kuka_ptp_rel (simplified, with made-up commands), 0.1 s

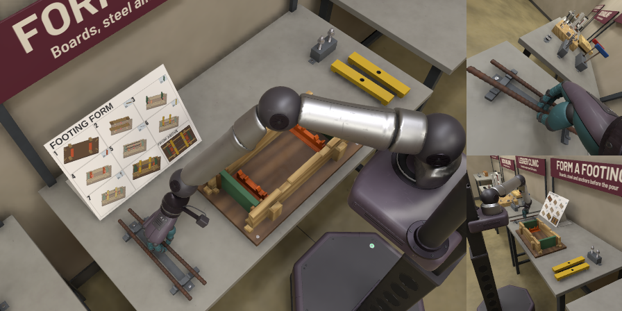R joints -37 83 16 56 37 22 -87, 456 527 864, 0 0 -100, -1 100 0, 7, tips 15 35 124, 25 57 126, 8 57 126, -10 41 57, -22 41 52. Torso joints 871. Base. Camera -46 713 2154, 38 -35 -85, -69 -72 -1

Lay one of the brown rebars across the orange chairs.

PTP_REL {A1 -0.19, A2 -3.39, A3 -0.62, A4 2.06, A5 -0.39, A6 0.92, A7 1.74}
GRIP(0.0)
SET_thumb({thumb_x -0.1, thumb_y -0.9, thumb_z 0.9})
SET_ring({ring_x 0.1, ring_y 1.0, ring_z -1.0})
